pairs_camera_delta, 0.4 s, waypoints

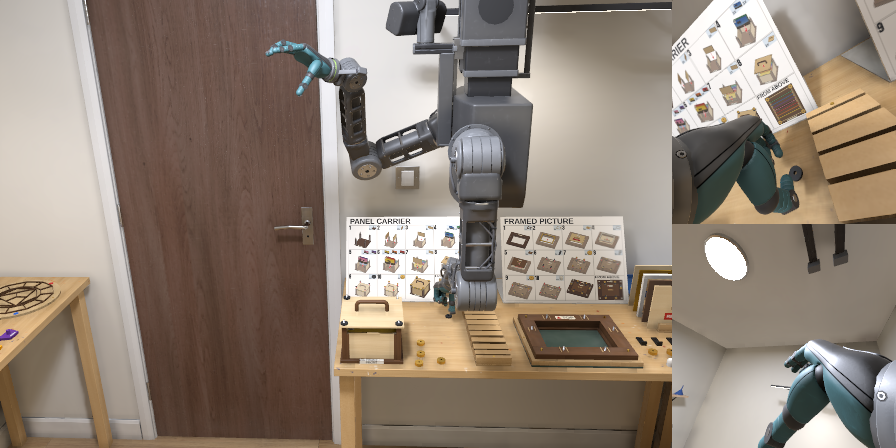R -121 -382 1490, -60 59 -54, -51 -81 -31, 96, tips 15 -12 123, 21 106 124, 4 106 125, -13 107 122. L 369 286 1974, 2 93 36, 20 35 -92, 17, tips 18 -25 107, 18 -69 108, 6 -44 74, -9 -40 66. Base. Camera 992, -3 -94 -35

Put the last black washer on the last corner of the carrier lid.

R: position x=+0 y=+0 z=+0 thumb thumb_x=+0 thumb_y=+0 thumb_z=+0 | L: position x=+4 y=+26 z=+11 rotation rx=-0.3 ry=-0.2 rz=+0.4 grip=+1 thumb thumb_x=+0 thumb_y=+0 thumb_z=+0 index index_x=+0 index_y=+0 index_z=+0 middle middle_x=+0 middle_y=+0 middle_z=+0 ring ring_x=+0 ring_y=+0 ring_z=+0 | base forward=+0 left=+0 turn_left=+0.0
